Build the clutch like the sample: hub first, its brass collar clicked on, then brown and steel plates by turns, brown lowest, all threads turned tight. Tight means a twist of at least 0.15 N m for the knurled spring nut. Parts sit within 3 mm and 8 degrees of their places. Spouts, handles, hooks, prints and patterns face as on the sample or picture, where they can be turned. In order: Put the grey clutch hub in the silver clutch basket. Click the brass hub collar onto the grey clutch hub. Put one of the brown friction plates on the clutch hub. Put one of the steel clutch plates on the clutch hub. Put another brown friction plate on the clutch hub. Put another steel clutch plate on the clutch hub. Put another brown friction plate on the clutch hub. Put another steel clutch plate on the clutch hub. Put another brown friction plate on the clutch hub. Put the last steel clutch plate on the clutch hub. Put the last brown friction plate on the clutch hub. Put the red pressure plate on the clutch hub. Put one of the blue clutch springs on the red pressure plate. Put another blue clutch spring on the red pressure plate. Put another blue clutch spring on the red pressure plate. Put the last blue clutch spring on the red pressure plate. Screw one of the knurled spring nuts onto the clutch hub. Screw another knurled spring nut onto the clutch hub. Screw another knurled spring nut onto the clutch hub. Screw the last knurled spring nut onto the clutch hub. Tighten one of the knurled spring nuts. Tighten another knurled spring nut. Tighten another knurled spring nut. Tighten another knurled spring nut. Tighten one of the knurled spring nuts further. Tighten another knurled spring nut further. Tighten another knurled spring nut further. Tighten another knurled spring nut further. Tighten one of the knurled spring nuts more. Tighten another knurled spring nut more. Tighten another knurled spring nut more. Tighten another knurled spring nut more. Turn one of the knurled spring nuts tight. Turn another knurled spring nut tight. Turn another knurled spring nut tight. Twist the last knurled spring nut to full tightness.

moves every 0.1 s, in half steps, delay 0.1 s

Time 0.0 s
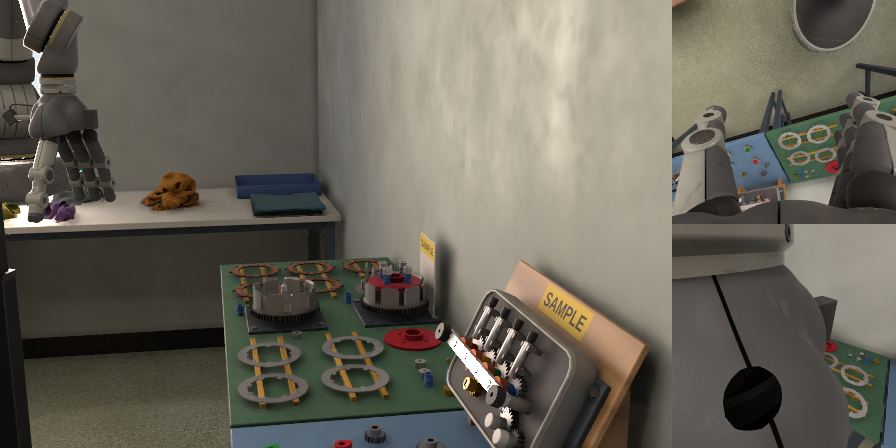C513 R385563582500600500522500598152t500408676i530590678m500590678r470590678e342441654

hold
Ri500503499r500503499
Ri500513494r500513494
Ri500520490r500520490
Ri500527483r500527483
Ri500521485r500521485
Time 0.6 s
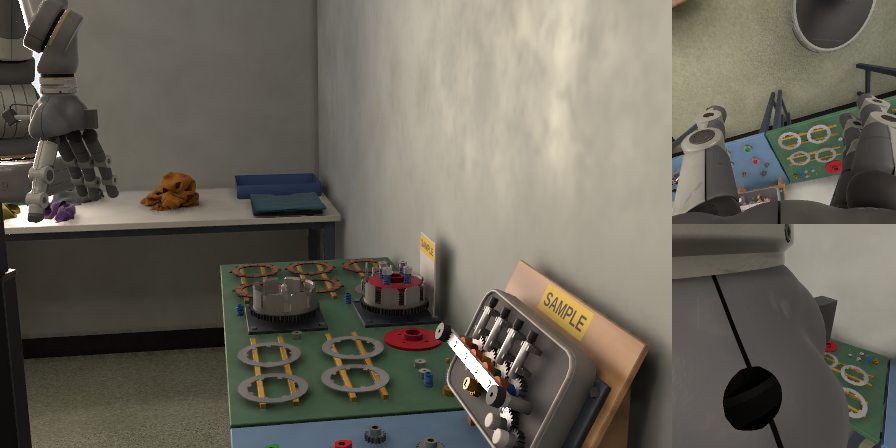C513 R385563582500600500522500597152t500408676i530606671m500590678r470606671e342441654

Ri500514489r500514489
Ri500507494r500507494
hold
hold
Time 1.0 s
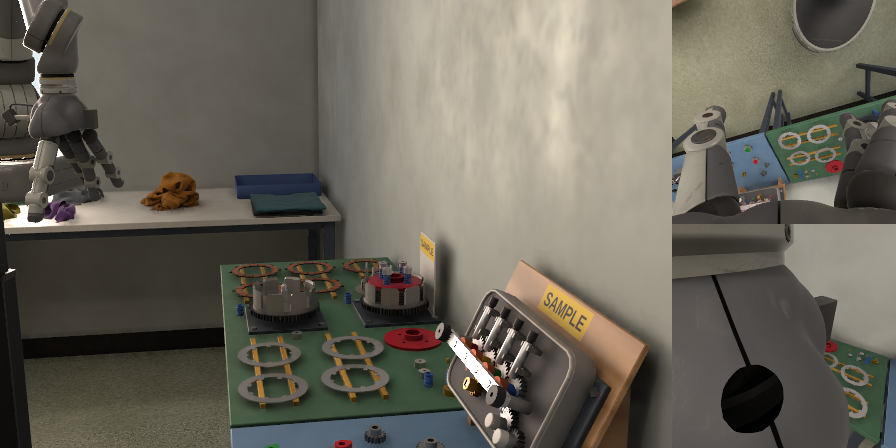C513 R385563582500600500522500597152t500407676i530624658m500590678r470624658e342441654

B502500496
B505500484
B510500469
R499500498 B516499454
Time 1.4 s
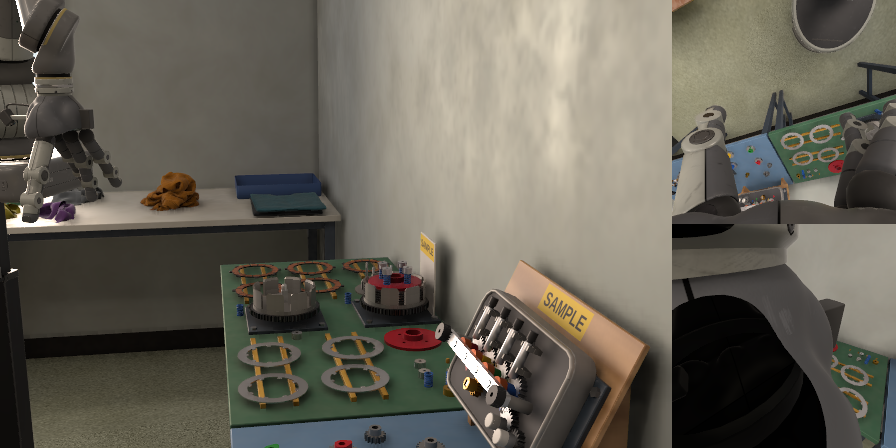C513 R383563579500600500525500597152t500407676i530625657m500590678r470625657e343441653

B520499443
R499502498 B522499436
B524499432
R497500499 B524498431
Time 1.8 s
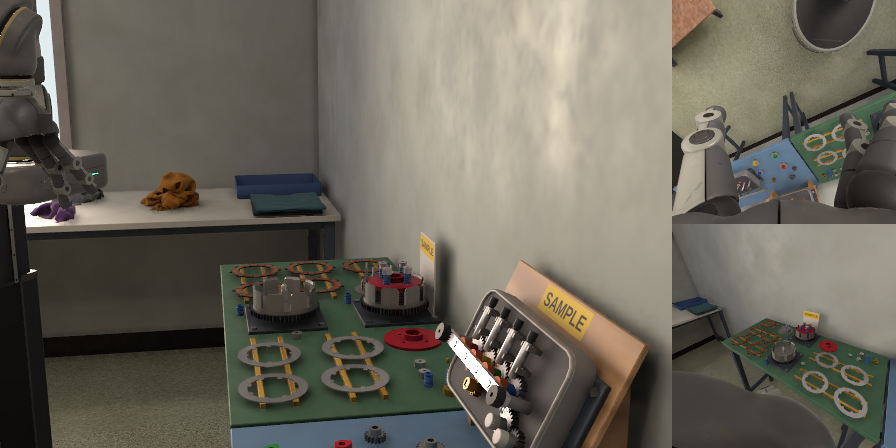C513 R371563564500600500542500591152t500407676i530625657m500590678r470625657e345441645

B523499434
B520499442
B517499451
B512499463
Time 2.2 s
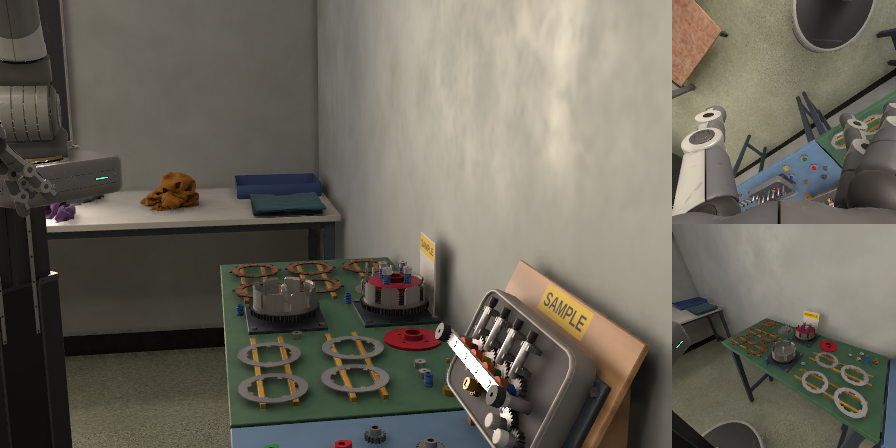C513 R356563551500600500559500581152t500407676i530625657m500590678r470625657e346441635

R501498502 B508500479
B505500495
R504500502 B510500511
R503500500 B523500528
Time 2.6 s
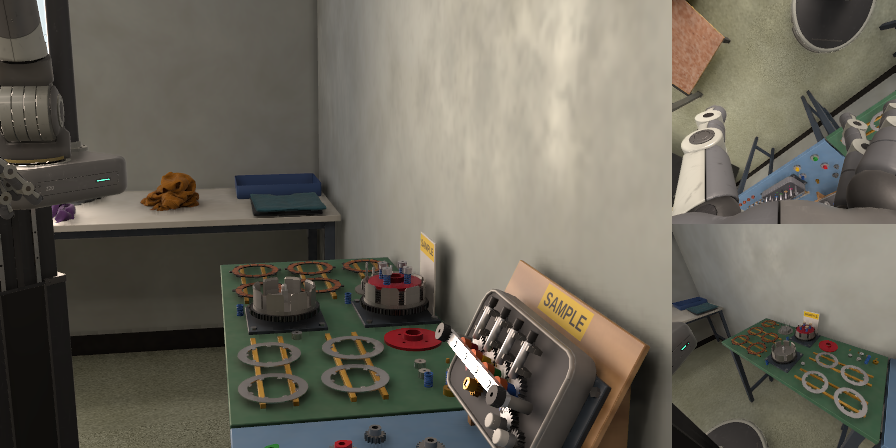C513 R352563548500600500563500578152t500407676i530625657m500590678r470625657e346441632

R506502498 B538501545
B548502557
R509502498 B554503564
R502498503 B557503565
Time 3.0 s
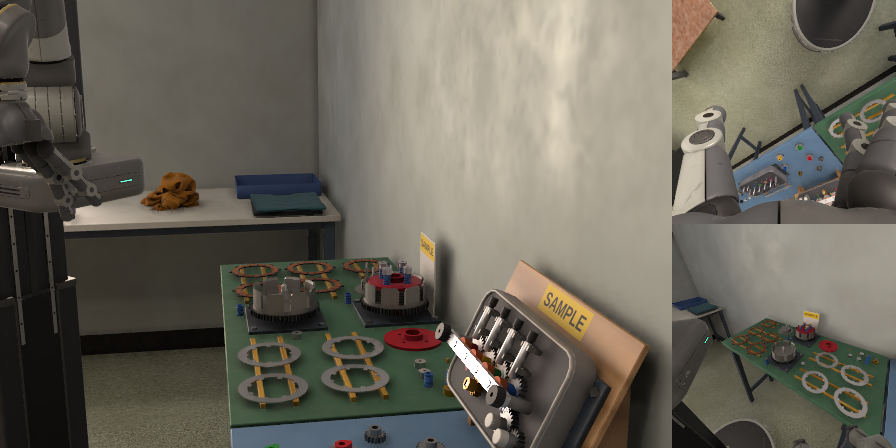C513 R385563542500600500551500586152t500407676i530625657m500590678r470625657e363441625

B555503562
B548502555
B537502543
B524501528
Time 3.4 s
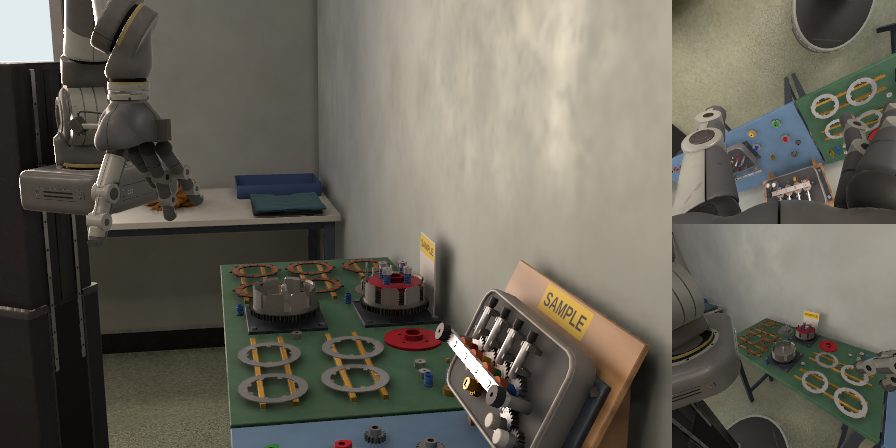C513 R428563542499600500535500594152t500407676i530625657m500590678r470625657e392441619

R494498500 B509501510
R490498497
hold
hold
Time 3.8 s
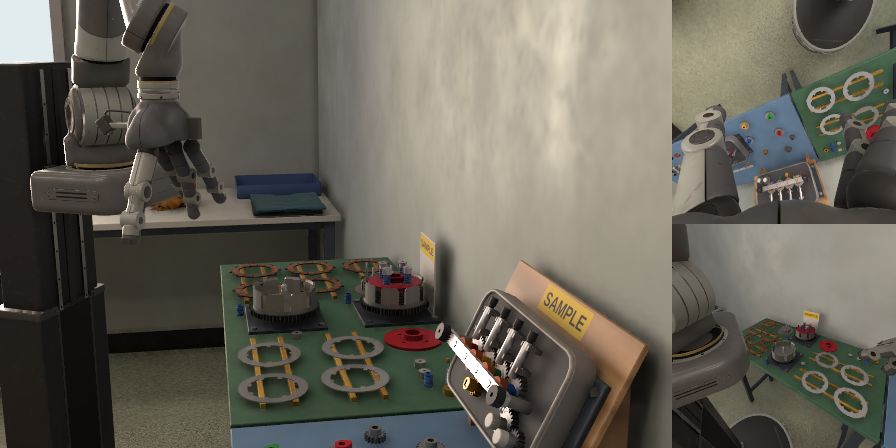C513 R434563543500600500532500595152t500407676i530625657m500590678r470625657e399441619

hold
hold
R498500501
hold
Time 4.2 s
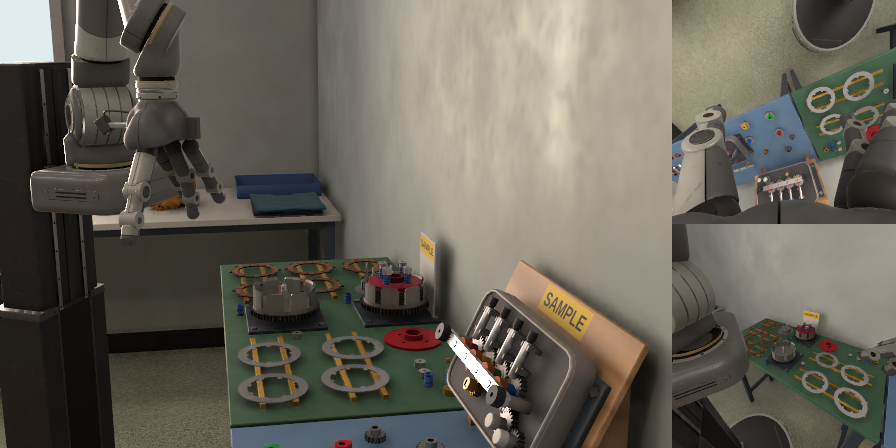C513 R434563543500600500532500595152t500407676i530625657m500590678r470625657e399441619

hold
B500500500 E502501
E518505
E542511
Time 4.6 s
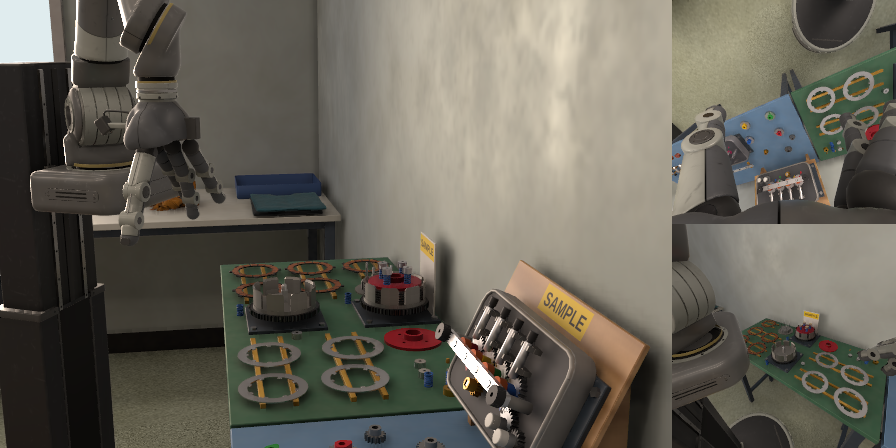C513 R434563543500600500532500595152t500407676i530625657m500590678r470625657e399441619

E562515
E562515
E542511
hold
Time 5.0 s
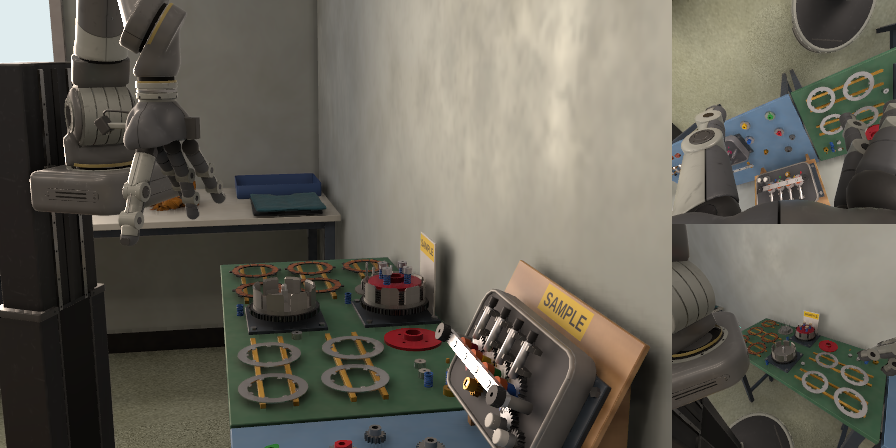C513 R434563543500600500532500595152t500407676i530625657m500590678r470625657e399441619

hold
hold
hold
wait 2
R505502510500498500500t500505500m500495500
